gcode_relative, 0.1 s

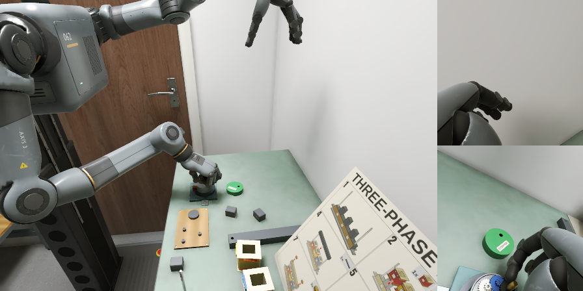R 434 -91 48, 0 12 -99, 95 -32 -4, 4, tips 17 31 108, 25 58 109, 6 44 65, -13 42 58. L 631 -108 485, 0 -1 -100, -100 0 0, 96, tips 17 13 122, 29 -106 123, 6 -107 125, -18 -107 121. Camera 450 -728 550, 4 87 -49, 100 -8 -6

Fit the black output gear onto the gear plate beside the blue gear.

T1 G91 G1 X0.0 Y0.0 Z0.0 A0.0 B0.0 C0.0 S0.0
